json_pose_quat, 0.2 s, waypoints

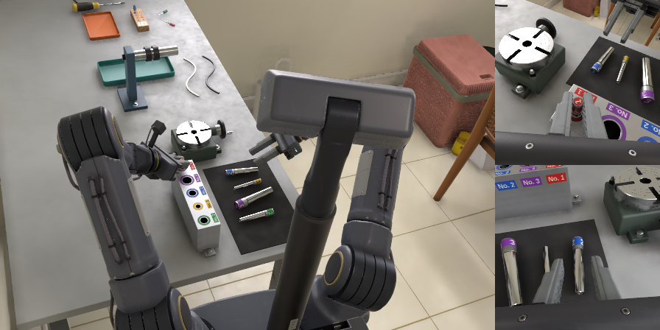R 593 -178 65, 1 83 -56, 100 -1 0, 32. L 564 39 113, 40 -71 -58, -87 -49 0, 11. Camera -428 268 1120, 66 -27 -70, -30 -95 9
{"right": {"position": [0.593, -0.178, 0.065], "rotation": [0.328, -0.629, -0.621, -0.333], "gripper": 0.032}, "left": {"position": [0.564, 0.039, 0.113], "rotation": [0.232, 0.768, -0.448, 0.395], "gripper": 0.011}}

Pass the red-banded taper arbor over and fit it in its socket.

{"right": {"position": [0.592, -0.178, 0.065]}, "left": {"position": [0.562, 0.039, 0.115], "rotation": [0.230, 0.770, -0.449, 0.391], "gripper": 0.000}}
